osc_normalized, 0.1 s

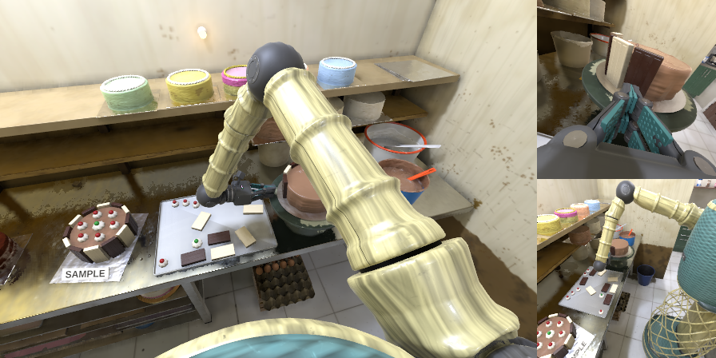R 712 -234 993, 0 -97 -25, -100 0 0, 0. Base. Camera 128 -27 1641, 69 -24 -69, -32 -95 0

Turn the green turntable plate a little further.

[0.004, -0.003, 0.000, 0.000, 0.000, 0.000, 1.00, 0.000, 0.000, 0.000]
